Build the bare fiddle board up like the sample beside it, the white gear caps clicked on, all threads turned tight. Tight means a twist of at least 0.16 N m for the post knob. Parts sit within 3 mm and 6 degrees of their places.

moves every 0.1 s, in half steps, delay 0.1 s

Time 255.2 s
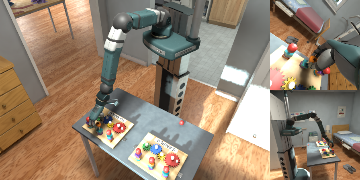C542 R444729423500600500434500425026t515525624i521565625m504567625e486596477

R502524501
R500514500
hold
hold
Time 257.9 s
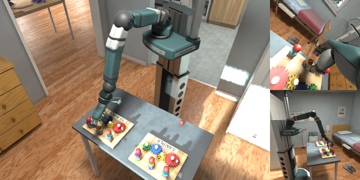C542 R450725424500600500437500422052t515513625i522580626m504580626e488592476

R598500514501482503500
R607510516503478503500
R611516516503476503500
R611518516503474503500
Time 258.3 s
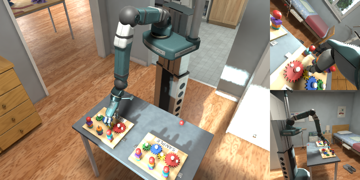C542 R469725427497600501448499415052t515513625i522580626m504580626e495587473

R613520516503474503500
R611520516503472503500
R611520516502470505500
R613518516500468504500
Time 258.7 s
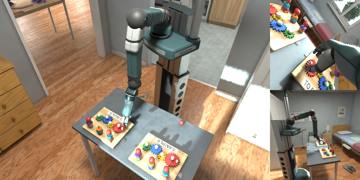C542 R492729431493600502465500406052t515513625i522580626m504580626e505588467

R615518517500468504500
R613518516502466505500
R613518516502464505500
R615520517500464504500
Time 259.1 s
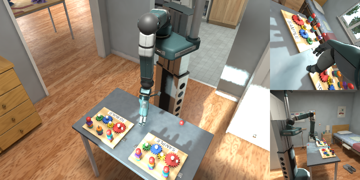C542 R514732435489599501488499401052t515513625i522580626m504580626e519592460

R616520518500464504500
R614518519500462504500
R614518519500462504500
R614518519498462504500
